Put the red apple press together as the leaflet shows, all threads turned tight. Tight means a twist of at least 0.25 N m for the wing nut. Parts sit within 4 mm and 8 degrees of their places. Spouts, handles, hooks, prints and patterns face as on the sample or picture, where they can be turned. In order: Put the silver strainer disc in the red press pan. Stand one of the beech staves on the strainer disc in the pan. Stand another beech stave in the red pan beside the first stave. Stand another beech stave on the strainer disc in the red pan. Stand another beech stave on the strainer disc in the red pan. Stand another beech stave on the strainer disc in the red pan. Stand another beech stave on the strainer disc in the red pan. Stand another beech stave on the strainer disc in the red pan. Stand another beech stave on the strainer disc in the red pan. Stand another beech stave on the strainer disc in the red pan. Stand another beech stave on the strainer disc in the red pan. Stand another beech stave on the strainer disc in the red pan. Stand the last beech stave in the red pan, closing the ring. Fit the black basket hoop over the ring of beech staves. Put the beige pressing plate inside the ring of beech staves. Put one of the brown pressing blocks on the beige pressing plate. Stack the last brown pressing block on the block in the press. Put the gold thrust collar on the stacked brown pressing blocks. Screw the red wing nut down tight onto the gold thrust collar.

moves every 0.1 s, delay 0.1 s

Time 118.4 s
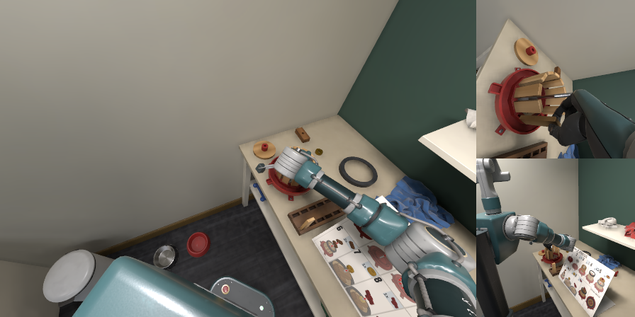C553 R560650344545589490517502599000t515538623i516558625m507545563r490543556l478541551e591600264

R500503502
R500505500
R499506500
R498508499e498500501
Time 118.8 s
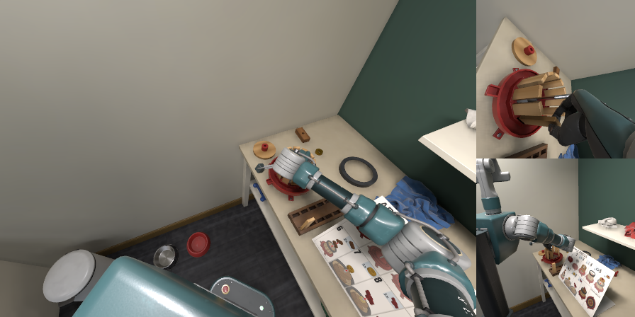C553 R560651346546588491518501598000t515538623i516558625m507545563r490543556l478541551e591601265

R498509499
R499510499
R499510499
R499508499
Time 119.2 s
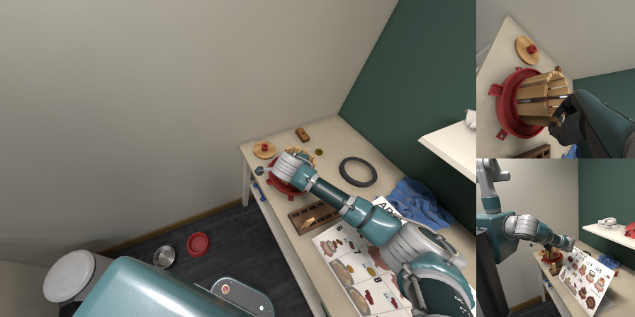C553 R560656345546588491518501598000t515538623i516558625m507545563r490543556l478541551e590602264

hold
R498501500t503511497
hold
hold
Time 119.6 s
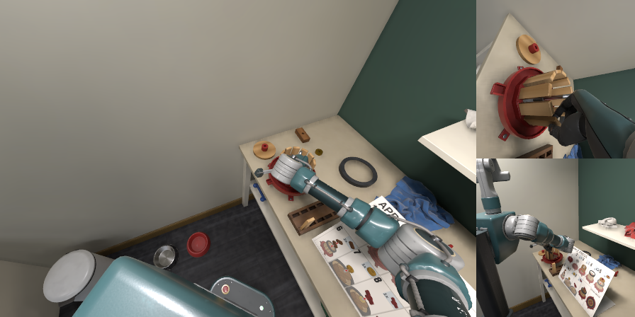C553 R560658345546588491518500598000t515538623i516558625m507545563r490543556l478541551e589603264

Rt502509497i502491497
R499499499t500503499i500497499
Rt500499500i500501500
Rt500499500
R499497500t500498500i500502500
R499495500t500498500i500502500
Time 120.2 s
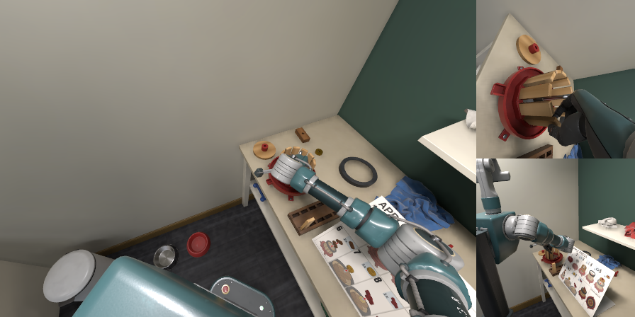C553 R560657345546588491518501598001t515536624i516559625m507545563r490543556l478541551e589603264

R499487500t500493500i499506500m500500502r500499501l500499501
R499480499t500490500i499509500m500501504r500499502l500499504
R499478497500499501500t500491500m499499507r500498506l500499503
R500483494500497503500t500494500m499499503r500499504l501499506
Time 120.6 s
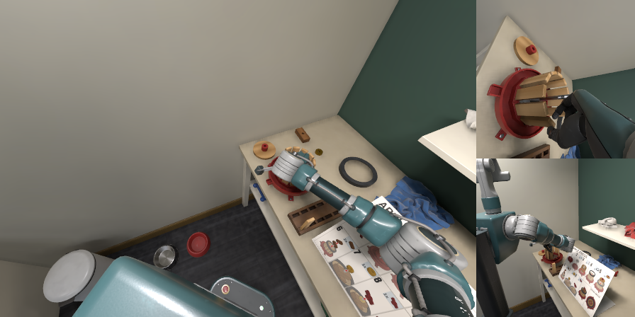C553 R560653346546588491518500598010t515530624i515565625m507545565r490542557l478541552e590601264

R501489486501494506500m500498505r501497504l501499504
R503494476501491508500m500499504r500498503l500500503e527493473
R504497464501488510500m500499504r500499503l500500502
R504498458500486512500m500500502r500500502
